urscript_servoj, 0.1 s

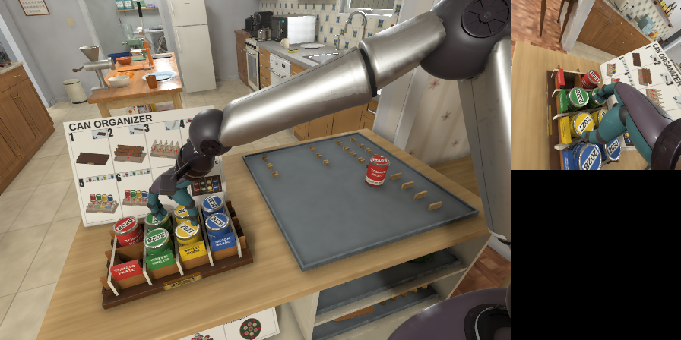R joints -11 39 50 87 -45 33 22, 465 444 141, 0 0 -100, 60 80 0, 68, tips 15 5 124, 23 89 125, 6 89 126, -10 40 65, -21 39 60. Torso joints 672. Base. Camera 32 382 528, 79 -22 -57, -30 -95 -5
servoj([-0.1983, 0.6872, 0.8677, 1.5153, -0.7907, 0.5752, 0.3875])
rq_move(73)
set_thumb([0.015, 0.005, 0.124])
set_index([0.023, 0.089, 0.125])
set_middle([0.006, 0.089, 0.126])
set_ring([-0.010, 0.040, 0.065])
set_little([-0.021, 0.039, 0.060])
set_torso([0.672])
set_base([0.000, 0.000, 0.0000])

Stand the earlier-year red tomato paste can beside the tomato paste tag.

servoj([0.0286, 0.5549, 0.9034, 1.7097, -0.7347, 0.4935, 0.3930])
rq_move(72)
set_ring([-0.010, 0.040, 0.066])
set_base([0.000, 0.000, 0.0001])
